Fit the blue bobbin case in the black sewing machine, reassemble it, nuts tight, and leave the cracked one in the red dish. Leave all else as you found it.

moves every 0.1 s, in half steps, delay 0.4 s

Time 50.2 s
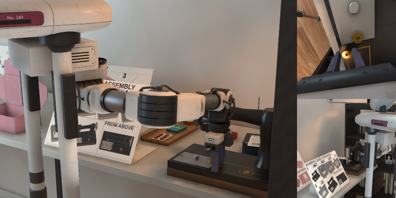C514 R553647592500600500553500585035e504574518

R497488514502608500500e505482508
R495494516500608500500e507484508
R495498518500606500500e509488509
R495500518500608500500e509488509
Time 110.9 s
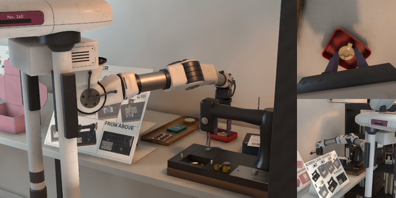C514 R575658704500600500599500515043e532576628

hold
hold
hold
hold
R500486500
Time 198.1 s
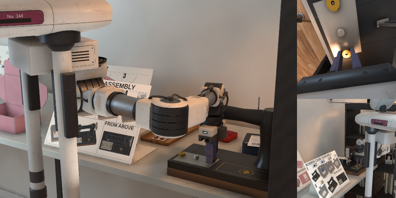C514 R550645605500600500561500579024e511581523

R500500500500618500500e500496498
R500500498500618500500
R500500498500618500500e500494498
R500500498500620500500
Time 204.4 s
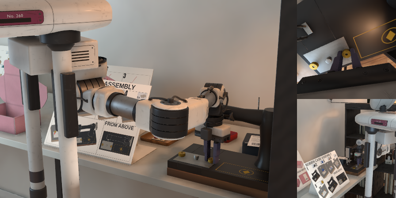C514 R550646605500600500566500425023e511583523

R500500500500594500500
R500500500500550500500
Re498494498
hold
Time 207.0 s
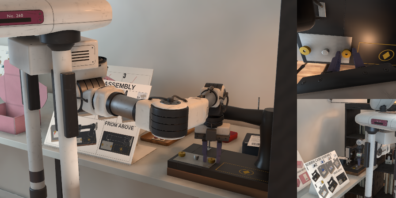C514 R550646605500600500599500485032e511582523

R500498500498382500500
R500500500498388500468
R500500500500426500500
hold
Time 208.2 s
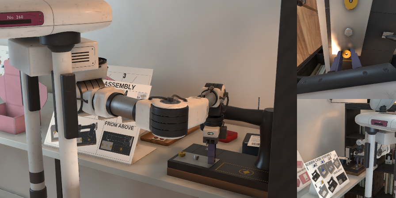C514 R550646605500600500526500597023e511582523

R500500500500618500500e500498500
R500500500500618500500
R500500500500618500500
R500500500500620500500e502502502
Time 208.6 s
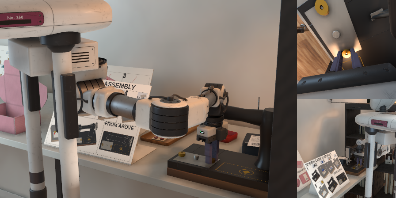C514 R550646605500600500576500565023e511582523

R500500500500620500500
R500500500500618500500e500498500
R500500500500618500500
R500500500500618500500e498502498
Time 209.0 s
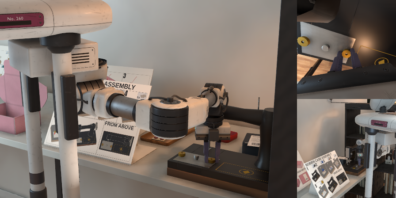C514 R550646605500600500599500488023e511582523

R500500500500620498500
R500500500500620498500e500502500
R500500500500618500500
R500500500500610500500e502498500
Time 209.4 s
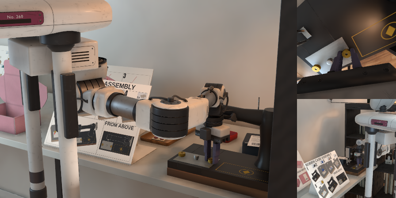C514 R550646605500600500549500413023e512583523

R500500500500572500500
R500500500500530500500
hold
hold
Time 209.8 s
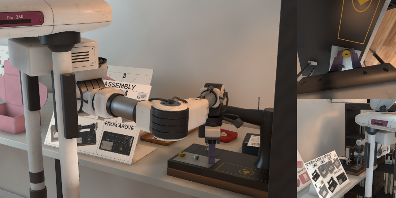C514 R550646605500600499470499405023e512583523

R500500498500500500510
R500500498500500500509
hold
R500500500
R500500502500492500500
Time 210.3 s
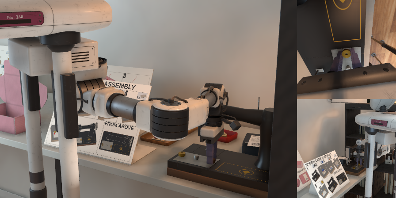C514 R550646605500600499458499409023e512583523

R500500502500454500500
R500500500500412500500e500498498
R500500500500388500500
R500500500500382500500e498496496
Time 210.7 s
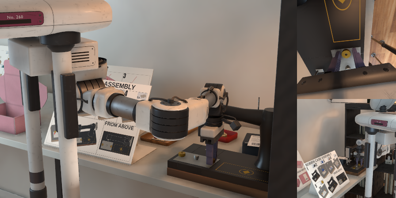C514 R550646605500600499458499409033e511583523

R500500500500380500500
R500500500500382500500e498492500
R500500500500382500500
R500500500498382500500
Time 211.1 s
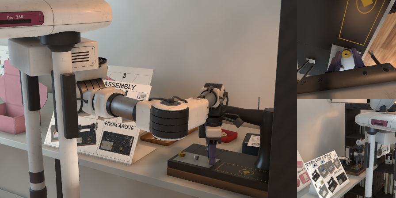C514 R550646605500600500507500400032e511583523

R500500500498382500500e502496502
R500500500500382500500
R500500500500380500500e498494498
R500500500500380500500
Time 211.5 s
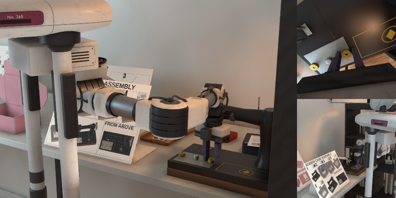C514 R550646605500600500578500438032e511582523

R500500500500382500500e500494500
R500500500500382500500
R500500500500382500500e500492500
R500500500500390500468
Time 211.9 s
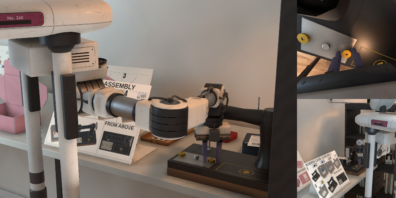C514 R550646605500600500599500516032e511582523

R502500500500428500500
R500500500500470500500
hold
hold
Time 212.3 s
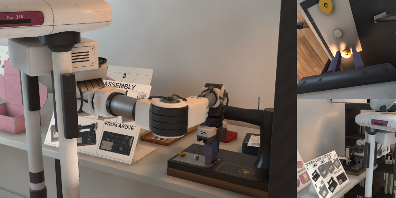C514 R550646605500600500555500584032e511581523

hold
R500500500500508500500
R500500500500546500500
R500500500500588500500e500496500
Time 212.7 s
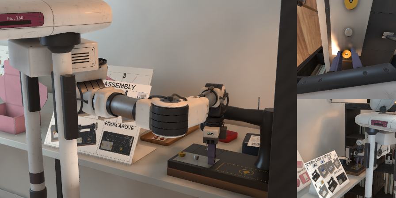C514 R550646605500600500525500597024e511581523

R500500500500612500500
R500500500500618500500
R500500500500620500500e500502500
R500500500500618500500
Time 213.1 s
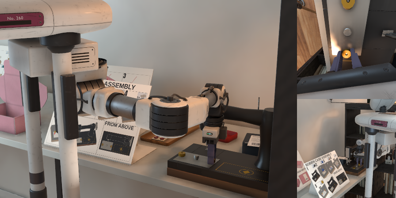C514 R550646605500600500537500593024e511582523

R500500500500618500500
R500500500500618500500e500504498
R500500500500620500500
R500500500500618500500e500498498
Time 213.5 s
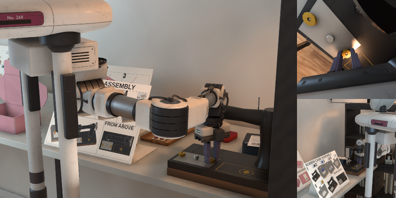C514 R550646605500600500592500538024e511582523

R500500500500618500500
R500500500500618500500e500502498
R500500500500620500500
R500500500500620500500e502500500
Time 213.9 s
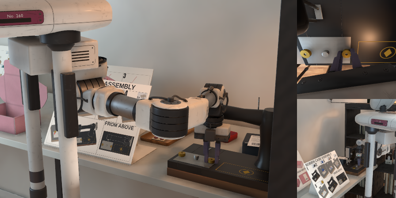C514 R550646605500600500591500458024e511582523

R500498500500618500500
R500498500500610500500
R500498500500572500500e498498496
R500498498500530500500
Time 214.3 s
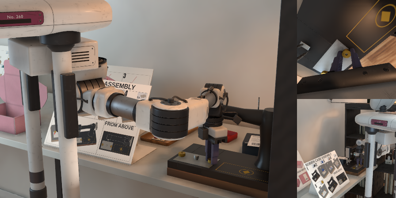C514 R550646605500600500530500405024e512583523

hold
hold
R500498500500500500510
R500498500500500500508
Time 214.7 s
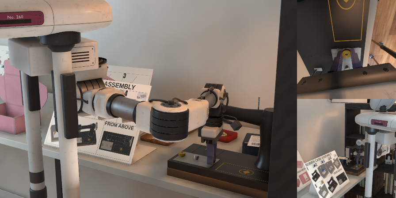C514 R550646605500600500459500409024e512583523

hold
hold
R500500500500492500500
R500502500500454500500
R500502500500412500500
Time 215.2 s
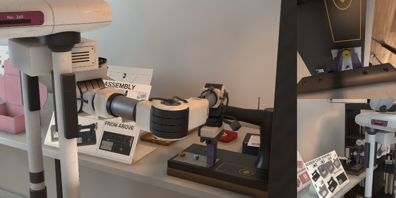C514 R550646605500600500458500409026e512583523

R500500500500388500500e500498498
R500500500500382500500
R500500500500382500500e500494500
R500500500500382500500
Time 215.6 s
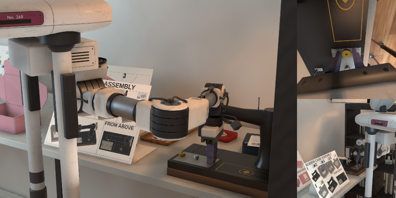C514 R550646605500600500477500403032e511584523

R500500500500382500500e500494498
R500500500500380500500
R500500500500380500500e500492502
R500500500500382500500
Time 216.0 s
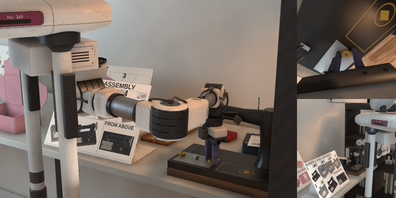C514 R550646605500600500547500412032e511583523

R500500500500382498500e498494498
R500500500500382498500
R500500500498382500500
R500500500498382500500e502496502
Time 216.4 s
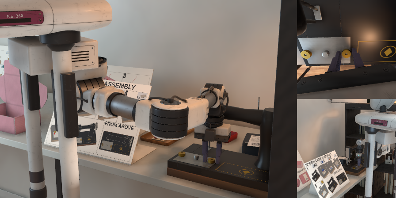C514 R550646605500600500597500475032e511582523

R500500500500382500500
R500500500500388500468
R500500500500426500500e500496500
hold
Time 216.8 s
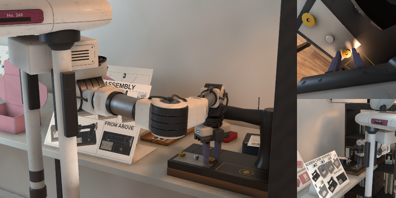C514 R550646605500600500584500554032e511582523

hold
R500500500500508500500
R500500500500546500500
R500500500500588500500
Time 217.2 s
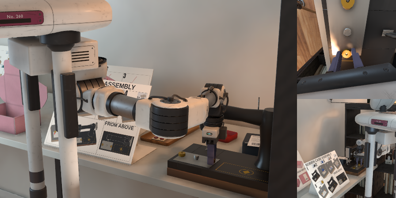C514 R550646605500600500527500596024e511581523

R500500500500614500500e500500500
R500500500500618500500
R500500500500618500500e502498502
R500500500500618500500
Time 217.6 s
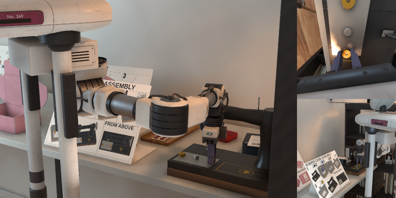C514 R550646605500600500544500590023e511582523

R500500500500620500500
R500500500502620500500
R500500500502618500500e500498498
R500500500500618500500
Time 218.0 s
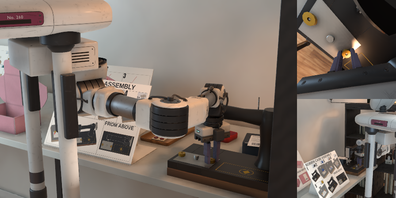C514 R550646605500600500592500538023e511582523

R500500500500618500500e504496500
R500500500500618500500
R500500500500620500500e502502500
R500500500500620500500
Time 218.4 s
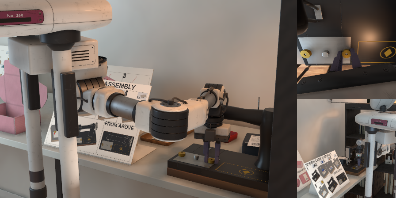C514 R550646605500600500591500458023e511583523

R500500500500622500500e502498500
R500500500500614500500
R500500500500574500500
R500500500500532500500
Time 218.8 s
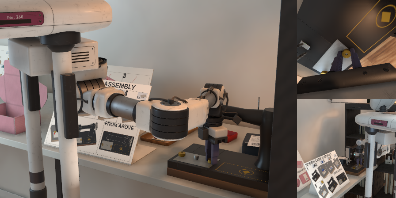C514 R550646605500600500531500405023e511583523

hold
hold
R500500500500502500512
hold
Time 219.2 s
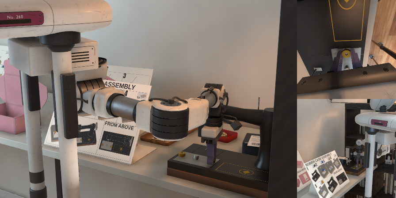C514 R550646605500600499461499408024e512583523

hold
hold
R500496500
R498478498
R494456496500500500506
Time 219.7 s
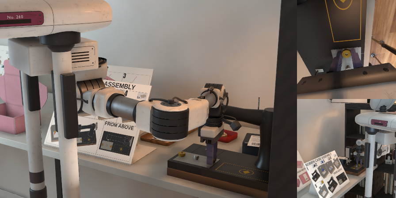C514 R550646605500600499458499409034e512584523

R481442481e479468483
R464438466500500500507e460466467
R449440453e441468454
R441444446500500500507e431474451
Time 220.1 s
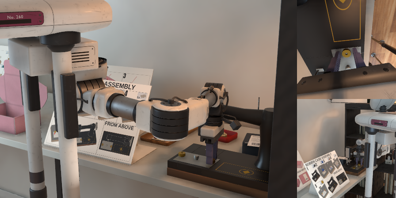C514 R550644605500600500458499409036e511583523

R439446444e425474453
R439448446500500502504
R447456453
R460466463
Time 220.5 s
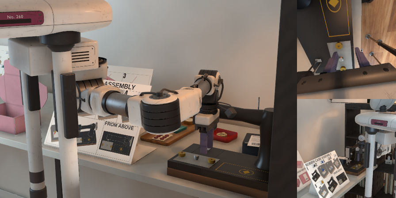C514 R543632599500600500458500409049e504577518

R477480479
hold
R498500500500500500500
hold
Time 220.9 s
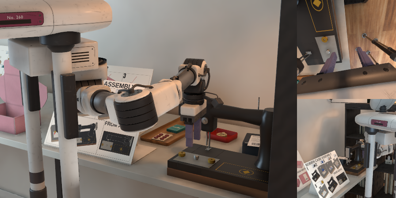C514 R532622588500600500458500409060e489573509

hold
hold
hold
hold
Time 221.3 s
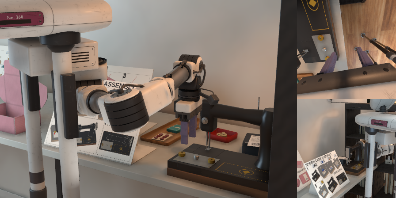C514 R529619586500600500458500409060e485572507

hold
hold
hold
hold
